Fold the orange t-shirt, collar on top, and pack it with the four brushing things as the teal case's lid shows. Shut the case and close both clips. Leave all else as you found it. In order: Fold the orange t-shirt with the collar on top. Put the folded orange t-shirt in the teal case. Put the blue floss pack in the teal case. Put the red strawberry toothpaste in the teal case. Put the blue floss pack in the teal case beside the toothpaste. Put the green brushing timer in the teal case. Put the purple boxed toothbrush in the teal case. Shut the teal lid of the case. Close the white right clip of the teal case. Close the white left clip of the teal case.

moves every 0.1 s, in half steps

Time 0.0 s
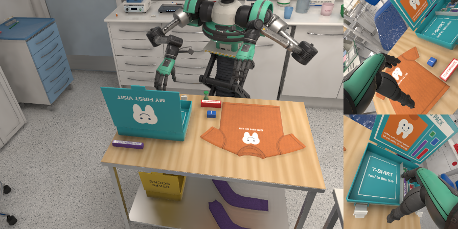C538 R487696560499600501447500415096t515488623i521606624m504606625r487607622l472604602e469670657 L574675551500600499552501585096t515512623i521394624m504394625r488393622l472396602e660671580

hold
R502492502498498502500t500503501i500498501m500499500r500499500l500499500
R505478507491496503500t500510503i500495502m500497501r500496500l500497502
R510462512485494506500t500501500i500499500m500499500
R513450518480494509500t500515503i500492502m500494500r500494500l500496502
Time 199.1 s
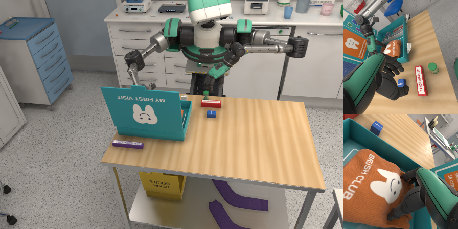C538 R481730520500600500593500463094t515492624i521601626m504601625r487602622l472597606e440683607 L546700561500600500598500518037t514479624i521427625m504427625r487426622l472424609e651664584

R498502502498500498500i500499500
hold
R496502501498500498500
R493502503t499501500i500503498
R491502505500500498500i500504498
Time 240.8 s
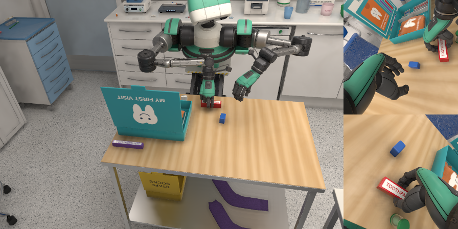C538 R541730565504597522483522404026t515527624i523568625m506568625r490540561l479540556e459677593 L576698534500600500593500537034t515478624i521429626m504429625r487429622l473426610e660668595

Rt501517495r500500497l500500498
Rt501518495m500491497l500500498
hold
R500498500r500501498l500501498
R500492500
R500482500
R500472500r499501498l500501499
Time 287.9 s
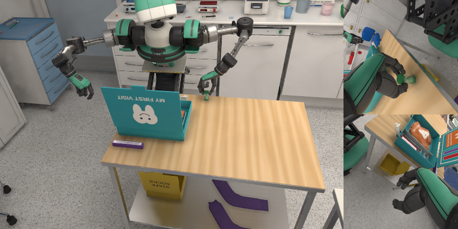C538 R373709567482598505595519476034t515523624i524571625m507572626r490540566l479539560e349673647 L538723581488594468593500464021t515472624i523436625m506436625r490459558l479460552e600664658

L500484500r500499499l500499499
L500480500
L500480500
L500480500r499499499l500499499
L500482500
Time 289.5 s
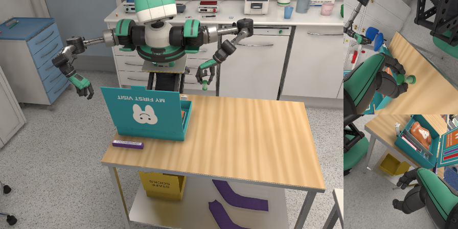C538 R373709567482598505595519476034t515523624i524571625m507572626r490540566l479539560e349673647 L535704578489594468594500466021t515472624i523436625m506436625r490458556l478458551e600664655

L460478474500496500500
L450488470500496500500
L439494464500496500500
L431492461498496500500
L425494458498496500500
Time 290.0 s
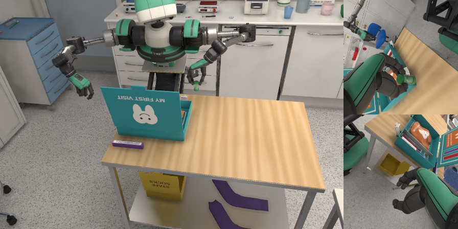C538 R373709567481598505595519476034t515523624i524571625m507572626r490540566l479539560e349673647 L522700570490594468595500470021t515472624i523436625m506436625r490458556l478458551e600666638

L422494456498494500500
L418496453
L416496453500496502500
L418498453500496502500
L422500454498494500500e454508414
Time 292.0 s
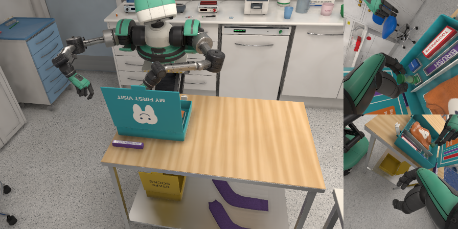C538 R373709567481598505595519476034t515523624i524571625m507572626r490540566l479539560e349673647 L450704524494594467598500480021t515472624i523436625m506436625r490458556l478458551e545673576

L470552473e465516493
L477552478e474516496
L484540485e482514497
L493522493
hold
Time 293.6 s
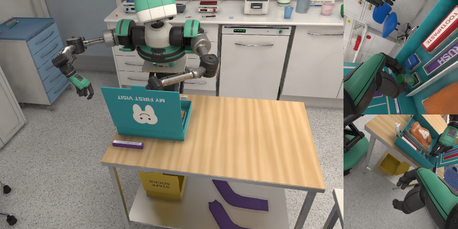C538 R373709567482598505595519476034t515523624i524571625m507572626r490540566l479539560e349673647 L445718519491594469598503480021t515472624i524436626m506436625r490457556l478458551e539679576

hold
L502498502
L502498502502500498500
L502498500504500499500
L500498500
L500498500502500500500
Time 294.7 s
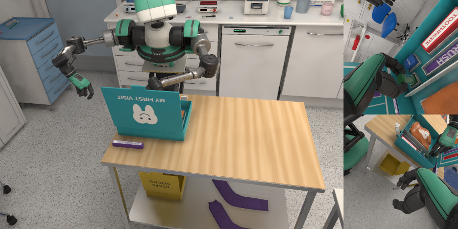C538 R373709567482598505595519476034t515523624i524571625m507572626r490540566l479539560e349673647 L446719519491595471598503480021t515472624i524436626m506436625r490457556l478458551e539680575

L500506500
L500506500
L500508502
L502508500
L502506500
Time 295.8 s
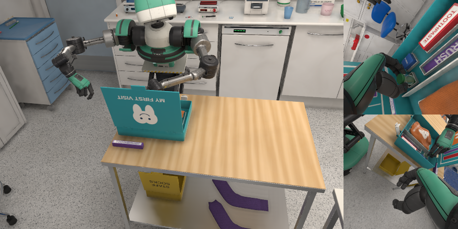C538 R373709567482598505595519476034t515523624i524571625m507572626r490540566l479539560e349673647 L446721519491595471598503480021t515472624i524436626m506436625r490457556l478458551e539681576

Lt501500500i499500500m500500499
Lt500501500i499498500m500499500
Lt500501500i500497500m500498500
Lt500502500i500497500m500497500
Lt500503500i500497500m500497500
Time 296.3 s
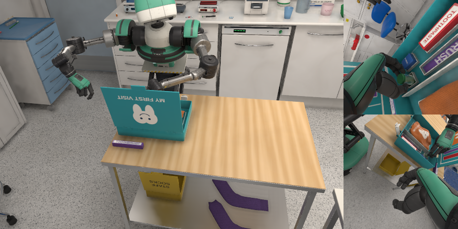C538 R373709567482598505595519476034t515523624i524571625m507572626r490540566l479539560e349673647 L446721519491595471598503480025t515474624i524434625m506434625r490457556l478458551e539681576

Lt500506500i500492500m500493500r500502503l500502503
Lt500504500i500494500r500503504l500501503
Lr500502507l501503504
Lm501498500l501501505
Lt500501500r500500504l500500503
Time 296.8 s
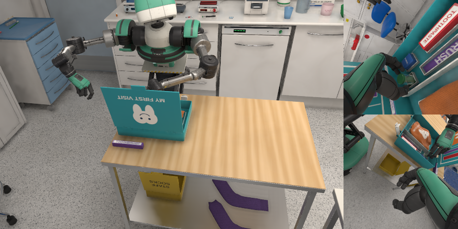C538 R373709567482598505595519476034t515523624i524571625m507572626r490540566l479539560e349673647 L446721519491595471598503480037t515479624i524427626m506427625r490460562l478461555e539681576

Ll500500503
Lr500500502
Lr500500502l501501502
hold
L502496500
L502484502
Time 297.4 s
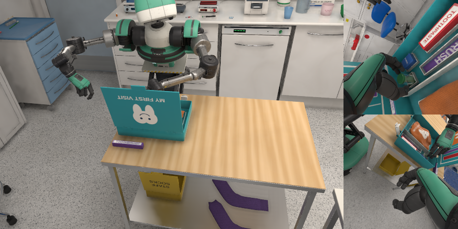C538 R373709567482598505595519476034t515523624i524571625m507572626r490540566l479539560e349673647 L446721519491595471598503480038t515479624i524427626m507426625r490460566l479461559e539681576

R500500502 L501468506
R497502504500500498500 L504450515
R495504507499498496500 L509440524e520470501
R493506509497496493500 L515440535502498500500
R492508511497494493500 L520450543506494499500
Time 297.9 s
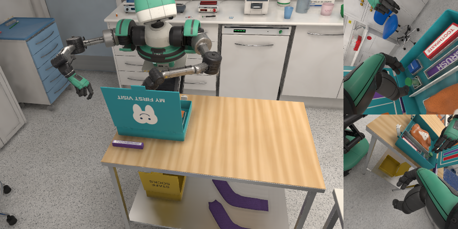C538 R372710568485599503596516478034t515523624i524571625m507572626r490540566l479539560e349673649 L448708524491595471598503481038t515479624i524427626m507426625r490460566l479461559e543675576

R490512515499494492500 L533464548508490499500
R486512514499494492500 L547472548510486500500
R485512516500492490500 L561478548512484500500
R485512516498492490500 L569480551514484498500
R485512518498492490500 L575486550514484498500e572488533
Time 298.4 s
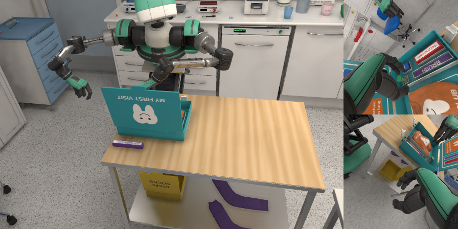C538 R369714572493600501598507483034t515523624i524571625m507572626r490540566l479539560e348674653 L461702537495598479600504494038t515479624i524427626m507426625r490460566l479461559e557673580

R485510516497492491500 L576490548514484498500
R487510516499492494500 L574496544512484498500
R490510515501494494500t500499500 L571498541510486500500
R490510513501494494500 L571500541510488500500
R492510511499494494500 L571500541510488500500
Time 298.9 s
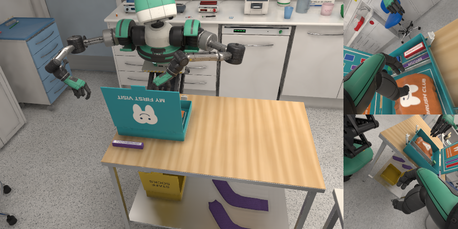C538 R366716575499600500599501490035t515522624i524571625m507572626r490540566l479539560e347675656 L479701548497599487600503506038t515479624i524427626m507426625r490460566l479461559e575672591

R492508511499494496500 L571500539509486497500
R492508513501496496500 L571500537508486499500i500499500
R492508513501496496500 L573500535508488499500
R492508511501496494500 L576502534510488500500
R492506511499494494500 L576500532508486499500
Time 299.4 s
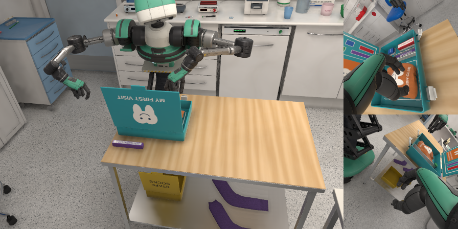C538 R364719578503600500600497493035t515522624i524571625m507572626r490540566l479539560e347675657 L498702557499600494598502518038t515479624i524426626m507426625r490460566l479461559e589671607

R494506511i500501500 L574502532508486499500t500501501m500499500
R497506510499496496500 L572502529508488499500
R497506508501496496500 L567502524508490499500t500501500
R497504506501496496500 L556502519506492499500
R497504504 L540504514504494499500
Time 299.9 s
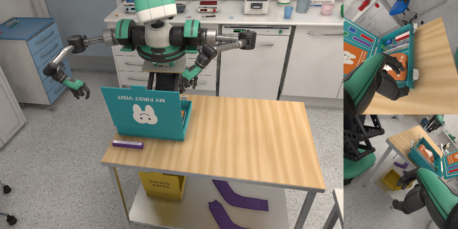C538 R364720580507600500600493497035t515522624i524572625m507572626r490540566l479539560e347675658 L514702564499600499596501527040t515481624i524426626m507426625r490460566l479461559e597669624

L523502508504496499500
hold
hold
hold
hold
R500496502500498500500 L500498502
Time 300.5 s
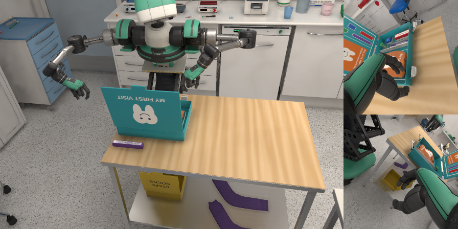C538 R363720580507600500600493497035t515522624i524572625m507572626r490540566l479539560e347675658 L516703564500600500596500529040t515481624i524426626m507426625r490460566l479461559e598668626

R502486502e502498500 L500488502498500500500e500490502
R502470502498500500500e506492501 L500470502e501474504
R500452502e508482501 L502450502e499458504
R499442504e510480498 L501442504e500454502
R500448502e511480496 L502448502e498458502
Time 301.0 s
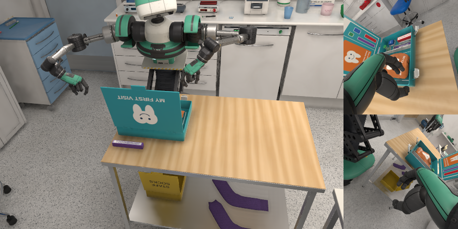C538 R363711580507600499600493498035t515522624i524572625m507572626r490540566l479539560e348673658 L516694565500600499596500529040t515481624i524426626m507426625r490460566l479461559e598662627

R500458500e511482496 L500458500e498464500
R500466498e511482496 L500466498e498470502
R500466500e513482496 L498468500e498472502
R500462500e515480492 L498462500e496470499
R502460500e518480491 L500458500e496468499
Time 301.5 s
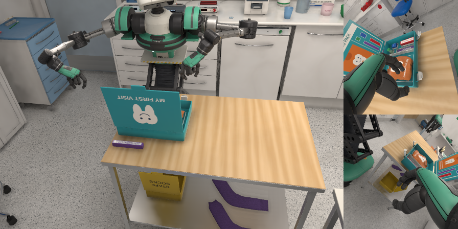C538 R363701580507600499600493498035t515522624i524572625m507572626r490540566l479539560e351668657 L516684565500600499596500528040t515481624i524426626m507426625r490460566l479461559e597654627

R502470500502500500500e520484489 L500466498e496470501
Re518500489
L500500498502500500500
hold
R498498498500500500500
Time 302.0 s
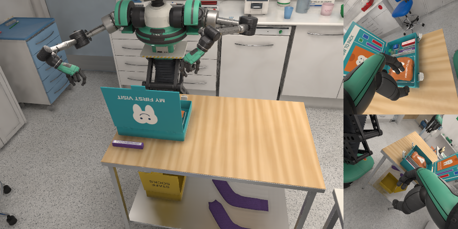C538 R364698580507600500600493498035t515522624i524572625m507572626r490540566l479539560e354667656 L516681564500600500596500529040t515481624i524426626m507426625r490460566l479461559e597650627

hold
L500496502
B500499500
B499493503
B497484507
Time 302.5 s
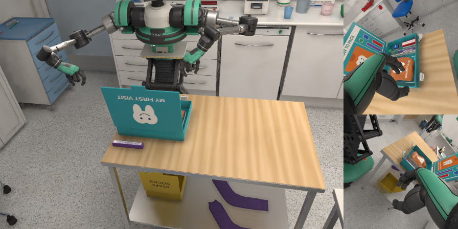C538 R363697580507600500600493498035t515522624i524572625m507572626r490540566l479539560e354667655 L516680565500600500596500529040t515481624i524426626m507426625r490460566l479461559e596650627

B495474512
B493466516
B491458520
B490451522
B490447524
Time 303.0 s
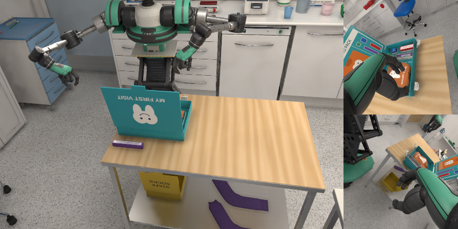C538 R352697581507600500600493504035t515522624i524572625m507572626r490540566l479539560e338667655 L505680574500600500594500534040t515481624i524426626m507426625r490460566l479461559e582650641

B490445525
B490446525
B491448524
B491453522
B492459519
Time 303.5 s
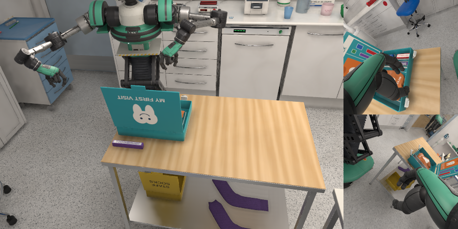C538 R335698580507600501599493512035t515522624i524572625m507572626r490540566l479539560e316667653 L488680586500600500591500542040t515481624i524426626m507426625r490460566l479461559e560650659

B493467515
B496476511
B497486506
B499494504
B501494508
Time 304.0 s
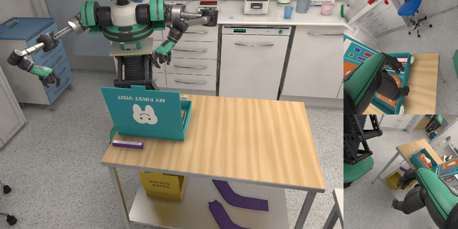C538 R328698579507600501599493515035t515522624i524572625m507572626r490540566l479539560e307667651 L481680590500600500589500545040t515481624i524426626m507426625r490460566l479461559e550650666

B503489516
B505481525
B506475533
B508468542
B509462551
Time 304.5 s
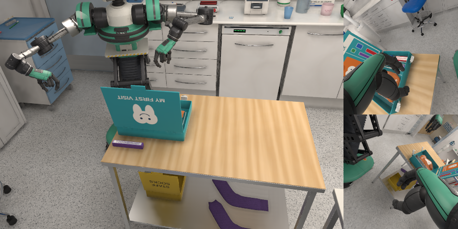C538 R330698568507600502597493524035t515522624i524572625m507572626r490540566l479539560e301667638 L481680594500600500585500553040t515481624i524426626m507426625r490460566l479461559e542650675

B512457558
B513452565
B515447571
B516443577
B517440580
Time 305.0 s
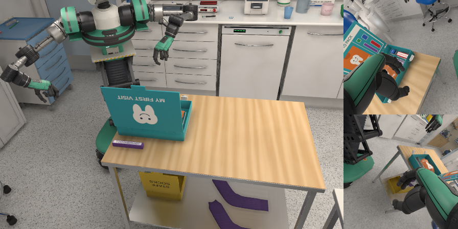C538 R337697543506600503589493546035t515522624i524572625m507572626r490540566l479539560e293667604 L479680602500600500570500571040t515481624i524426626m507426625r490460566l479461559e519650695

B518437584
B519435588
B520434590
B520433590
B520433590
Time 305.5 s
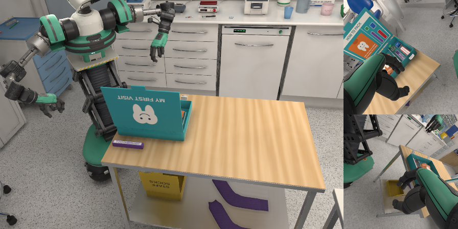C538 R355697513505600505571493570035t515522624i524572625m507572626r490540566l479539560e295667558 L472680611500600500546500589040t515481624i524426626m507426625r490460566l479461559e483650712

B519434590
B519435588
B518437585
B517440581
B516443576
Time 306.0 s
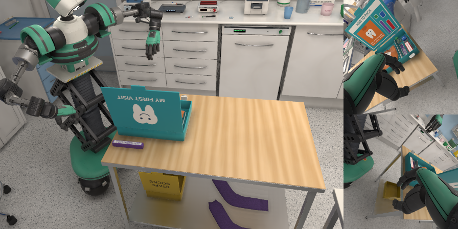C538 R380698489503600506547493588035t515522624i524572625m507572626r490540566l479539560e310667515 L463680618500600500518500598040t515481624i524426626m507426625r490460566l479461559e444650718

B515446571
B513451565
B511457558
B510462551
B509468543
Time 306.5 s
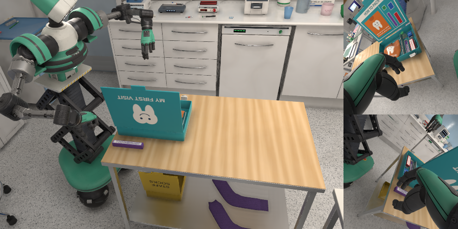C538 R401698478502600507528493596035t515522624i524572625m507572626r490540566l479539560e328667487 L456680621500600500498500600040t515481624i524426626m507426625r490460566l479461559e415650715

B507474535
B504481526
B502487517
hold
hold
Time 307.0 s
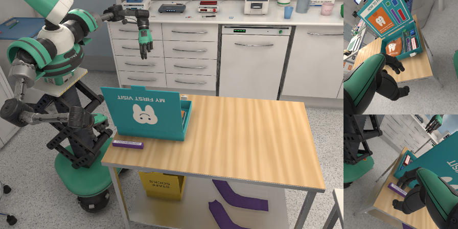C538 R412698474501600507519493598035t515522624i524572625m507572626r490540566l479539560e337667478 L453680622500600500488500599040t515481624i524426626m507426625r490460566l479461559e405650712

hold
hold
hold
hold
R508504503
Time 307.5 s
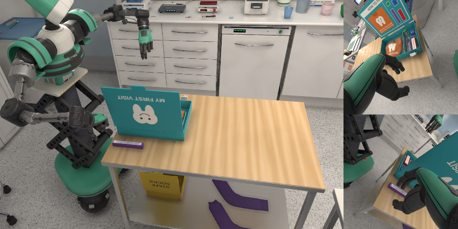C538 R412698474501600507519493598035t515522624i524572625m507572626r490540566l479539560e337667478 L453680622500600500488500599040t515481624i524426626m507426625r490460566l479461559e405650712

R519510511
R532520517
R537526520
R541532522500502500500
R543534525i500499500
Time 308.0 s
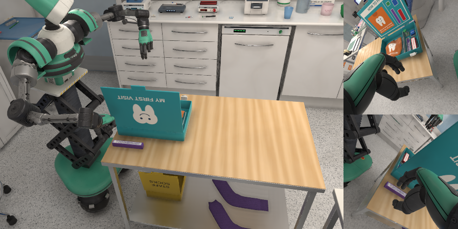C538 R419703478501600507519493598035t515522624i524572625m507572626r490540566l479539560e343670480 L453680622500600500488500599040t515481624i524426626m507426625r490460566l479461559e405650712

R542536527
R540536528
R538540528
R538542530
R536542530
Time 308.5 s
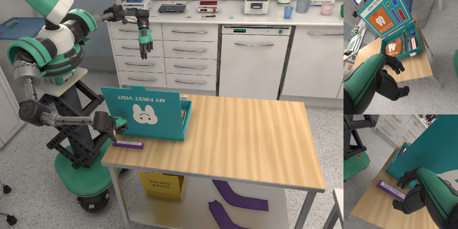C538 R430713485501600507520493598035t515522624i524572625m507572626r490540566l479539560e351674484 L453680622500600500488500599040t515481624i524426626m507426625r490460566l479461559e405650712

R532544529
R524544526
R515544521
R508538513
R505532507
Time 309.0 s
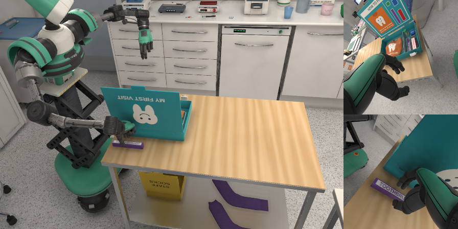C538 R435723491501600507519493598035t515522624i524572625m507572626r490540566l479539560e355678488 L453680622500600500488500599040t515481624i524426626m507426625r490460566l479461559e405650712

R503516505
R500506502
hold
hold
hold
R502504502t500501500m500499500
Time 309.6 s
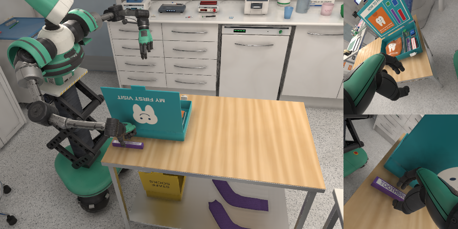C538 R435726491501600507519493598035t515522624i524572625m507572626r490540566l479539560e356678489 L453680622500600500488500599040t515481624i524426626m507426625r490460566l479461559e405650712

R505508507
R505510507
R505510505m500499500
R503510505i500499500
R501512504t500501500i500498500
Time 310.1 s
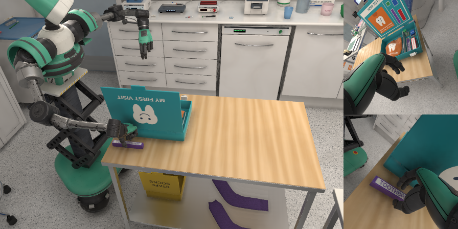C538 R437728492501600507520493598033t515523624i524571625m507570626r490540566l479539560e357679490 L453680622500600500488500599040t515481624i524426626m507426625r490460566l479461559e405650712

R501512504t500504499m500497499
R502512502t500501500m500499500
R500506502
Rm500501500
hold
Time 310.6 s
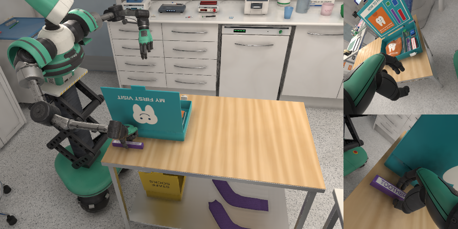C538 R437730493501600507519493598030t515524624i524570625m507569625r490540566l479539560e357680490 L453680622500600500488500599040t515481624i524426626m507426625r490460566l479461559e405650712

hold
Rt500502500i500498500m500497500
Rt500508500i500492500m500491500
Rt500504500i500496500m500497500
Rt500506499m500498499r500500499l500500499
Rt501509497i499497499m499497498r500500497l500500497
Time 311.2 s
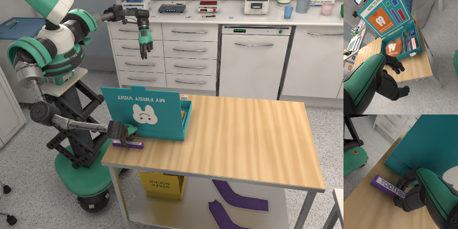C538 R437730493501600507519493598021t515529624i524565625m507565625r490540566l479539560e357680490 L453680622500600500488500599040t515481624i524426626m507426625r490460566l479461559e405650712

Rt501512497i499495499m499495498l501500497
Rm499494498r500500497
Ri499494499r500500497l501501498
Rl500500498
Rt500511497i500494498r500500497l500500498
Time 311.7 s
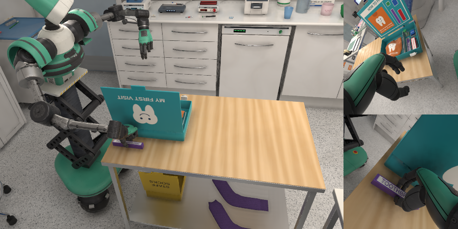C538 R437730493501600507519493598018t515531624i523564625m506564624r490540561l479540555e357680490 L453680622500600500488500599040t515481624i524426626m507426625r490460566l479461559e405650712

Rr500500497l500500498
hold
R500498500r500501497l500501498
R498494498
R497490495
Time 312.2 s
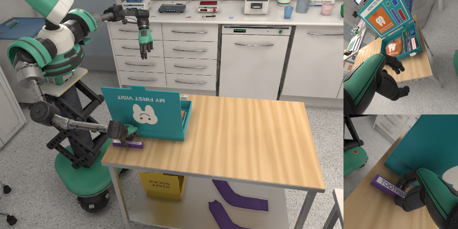C538 R437730493501600507519493598018t515531624i524564625m506564624r490541557l479541552e357680490 L453680622500600500488500599040t515481624i524426626m507426625r490460566l479461559e405650712

R495486493m500494499r499501499l500501498
R495482493
R495482493
R495484495r500502499
R497488495
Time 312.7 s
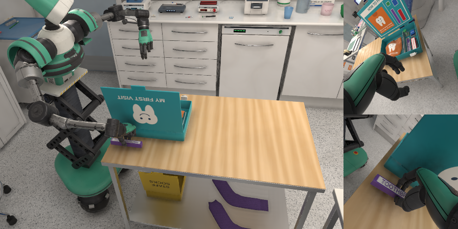C538 R436727491502600507519493598018t515531624i524563625m506564625r490542556l478542551e356679489 L453680622500600500488500599040t515481624i524426626m507426625r490460566l479461559e405650712

R496492497
R498496498
hold
hold
hold
R486494502
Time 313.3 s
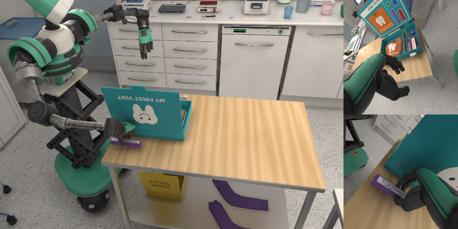C538 R435725491501600507519493598018t515531624i524563625m506564625r490543556l478542550e355679489 L453680622500600500488500599040t515481624i524426626m507426625r490460566l479461559e405650712

R469488501e464498482
R451482503e443496475
R439480503
R426480507
R418482510
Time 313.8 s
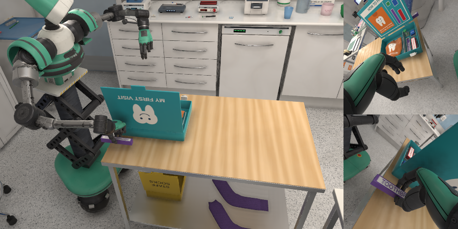C538 R423722492502600506519494598018t515531624i524563625m506564625r490543556l478542550e341678483 L453680622500600500488500599040t515481624i524426626m507426625r490460566l479461559e405649712

R415482513
R415484515
R419484514
R423484517e418440481
R431482530502502500500
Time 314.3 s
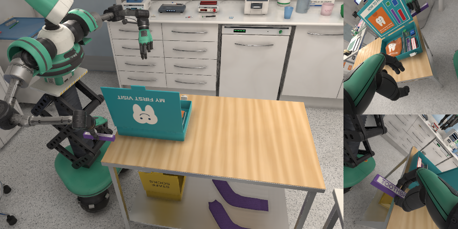C538 R403718496502600506519494598018t515531624i524563625m506564625r490543556l478542550e319669478 L453680622500600500488500599040t515481624i524426626m507426625r490460566l479461559e405650712

R440480549502504500500
R459480569502506500500
R480484580502508500500
R499488585502510500500
R513490587500512500500
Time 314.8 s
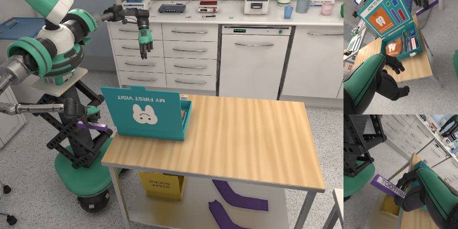C538 R394714512502600507525493597018t515531624i524563625m506564625r490543556l478542550e309654476 L453680622500600500488500599040t515481624i524426626m507426625r490460566l479461559e405650712

R521490588500512500500t501511497i499495499m500494497
R523492590502512500500
R521492586502512500500
R522492580502514498500
R522492566500518498500
